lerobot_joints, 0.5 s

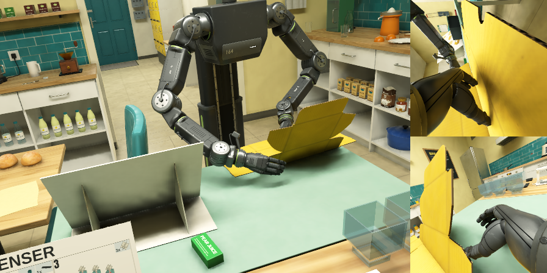R joints 13 36 -41 73 141 -31 -45, 481 -131 63, -3 89 -45, 99 10 13, 57, tips 12 4 104, 18 74 106, 3 74 105, -11 74 102, -22 73 92. L joints 14 43 -86 103 -66 -35 39, 339 72 8, 81 5 -58, -11 99 -6, 73, tips 5 1 105, 12 -83 106, 3 -85 105, -10 -86 102, -23 -84 88. Torso joints 803. Base. Camera 1327 -801 636, -83 40 -39, 47 87 -11
{"right_j1.pos": 13.1, "right_j2.pos": 36.3, "right_j3.pos": -41.0, "right_j4.pos": 72.6, "right_j5.pos": 140.5, "right_j6.pos": -31.3, "right_j7.pos": -45.1, "right_grip.pos": 71, "right_thumb_x.pos": 12.3, "right_thumb_y.pos": 4.5, "right_thumb_z.pos": 104.3, "right_index_x.pos": 17.5, "right_index_y.pos": 73.9, "right_index_z.pos": 105.5, "right_middle_x.pos": 3.2, "right_middle_y.pos": 74.1, "right_middle_z.pos": 105.2, "right_ring_x.pos": -10.6, "right_ring_y.pos": 74.3, "right_ring_z.pos": 102.0, "right_little_x.pos": -22.2, "right_little_y.pos": 73.5, "right_little_z.pos": 92.1, "left_j1.pos": 13.7, "left_j2.pos": 42.7, "left_j3.pos": -85.5, "left_j4.pos": 102.6, "left_j5.pos": -65.7, "left_j6.pos": -35.3, "left_j7.pos": 39.1, "left_grip.pos": 90, "left_thumb_x.pos": 5.1, "left_thumb_y.pos": 1.3, "left_thumb_z.pos": 104.5, "left_index_x.pos": 12.1, "left_index_y.pos": -82.7, "left_index_z.pos": 105.7, "left_middle_x.pos": 2.8, "left_middle_y.pos": -85.4, "left_middle_z.pos": 105.3, "left_ring_x.pos": -10.5, "left_ring_y.pos": -85.8, "left_ring_z.pos": 102.5, "left_little_x.pos": -23.2, "left_little_y.pos": -83.8, "left_little_z.pos": 88.0, "t1.pos": 803.0, "forward.pos": 0.0, "left.pos": 0.0, "turn_left.pos": 0.0}

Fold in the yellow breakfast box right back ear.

{"right_j1.pos": -5.5, "right_j2.pos": 30.8, "right_j3.pos": -25.3, "right_j4.pos": 82.5, "right_j5.pos": 139.6, "right_j6.pos": -25.9, "right_j7.pos": -47.4, "right_grip.pos": 71, "right_thumb_x.pos": 12.4, "right_thumb_y.pos": 4.3, "right_thumb_z.pos": 104.3, "right_index_x.pos": 18.0, "right_index_y.pos": 74.2, "right_index_z.pos": 105.5, "right_middle_x.pos": 3.3, "right_middle_y.pos": 73.9, "right_middle_z.pos": 105.2, "right_ring_x.pos": -10.5, "right_ring_y.pos": 74.4, "right_ring_z.pos": 102.0, "right_little_x.pos": -22.9, "right_little_y.pos": 76.5, "right_little_z.pos": 90.8, "left_j1.pos": 13.8, "left_j2.pos": 42.3, "left_j3.pos": -85.6, "left_j4.pos": 101.9, "left_j5.pos": -64.8, "left_j6.pos": -35.4, "left_j7.pos": 38.5, "left_grip.pos": 95, "left_thumb_x.pos": 13.0, "left_thumb_y.pos": 4.8, "left_thumb_z.pos": 104.7, "left_index_x.pos": 17.1, "left_index_y.pos": -83.7, "left_index_z.pos": 106.0, "left_middle_x.pos": 3.0, "left_middle_y.pos": -84.7, "left_middle_z.pos": 105.4, "left_ring_x.pos": -10.5, "left_ring_y.pos": -85.1, "left_ring_z.pos": 102.4, "left_little_x.pos": -23.5, "left_little_y.pos": -84.8, "left_little_z.pos": 87.2, "t1.pos": 802.9, "forward.pos": 0.0, "left.pos": 0.0, "turn_left.pos": 0.0}
